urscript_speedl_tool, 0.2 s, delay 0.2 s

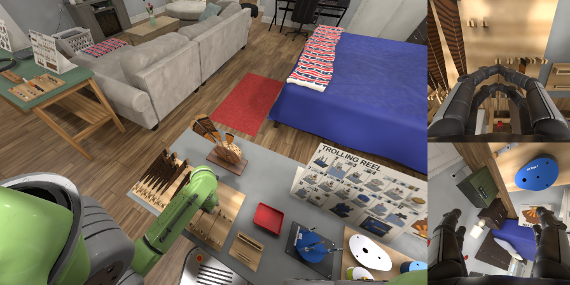R 773 529 -87, 64 77 -2, -50 44 75, 126, tips 18 -74 147, 18 74 147, -18 74 147, -18 -74 147. L -30 717 216, 1 100 1, 85 0 -52, 0, tips 18 5 145, 18 -6 146, -18 -6 145, -18 5 145. Base. Head 12 52. Camera 805, 0 79 62, 100 0 0

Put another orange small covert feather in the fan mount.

speedl(in_tool([0.000, 0.000, 0.000, 0.00, 0.00, 0.00]), a=5) # right
rq_move(0) # right
set_thumb([0.000, 0.000, 0.000]) # right
set_index([0.000, 0.000, 0.000]) # right
set_middle([0.000, 0.000, 0.000]) # right
set_ring([0.000, 0.000, 0.000]) # right
speedl(in_tool([0.088, 0.041, -0.051, -0.18, 0.16, 0.56]), a=5) # left
rq_move(255) # left
set_thumb([0.000, 0.000, 0.000]) # left
set_index([0.000, 0.000, 0.000]) # left
set_middle([0.000, 0.000, 0.000]) # left
set_ring([0.000, 0.000, 0.000]) # left
set_base([0.000, 0.000, 0.00])
set_head([0.00, 0.00])
